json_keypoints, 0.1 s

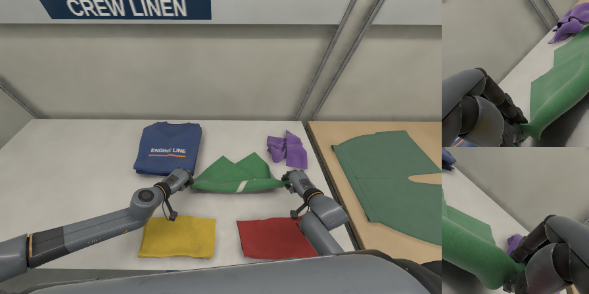R 409 -305 898, 38 2 -93, 92 7 38, 4, tips 16 34 124, 24 55 125, 6 54 126, -13 47 121. L 444 98 898, 30 -22 -93, -76 53 -37, 0, tips 12 -40 123, 24 -51 125, 6 -55 126, -13 -47 121. Base. Head -5 52. Camera 125 -6 1536, 61 -5 -79, -9 -100 0
{"right": {"points": [363.2, -307.5, 1009.5, 397.6, -305.5, 893.9, 419.6, -303.9, 902.9], "thumb": [15.5, 34.2, 123.8], "index": [24.2, 55.5, 125.2], "middle": [5.6, 53.7, 126.1], "ring": [-12.6, 47.3, 120.5]}, "left": {"points": [408.1, 124.2, 1009.2, 435.9, 103.5, 893.9, 451.2, 92.8, 901.2], "thumb": [12.4, -39.6, 123.1], "index": [23.8, -50.8, 125.0], "middle": [5.6, -55.2, 126.2], "ring": [-12.6, -47.5, 121.3]}, "base": [0.0, 0.0, 0.000], "head": [-0.086, 0.908]}

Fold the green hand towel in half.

{"right": {"points": [349.1, -306.2, 993.0, 383.0, -304.0, 877.5, 402.0, -302.6, 885.0], "thumb": [23.1, 77.0, 100.6], "index": [22.3, 29.9, 112.2], "middle": [5.6, 37.5, 117.7], "ring": [-11.8, 42.2, 117.9]}, "left": {"points": [393.5, 124.2, 992.8, 419.8, 105.1, 876.8, 435.2, 94.3, 883.8], "thumb": [22.5, -79.9, 100.2], "index": [21.9, -24.6, 111.3], "middle": [5.6, -39.1, 118.0], "ring": [-13.1, -48.0, 120.9]}}
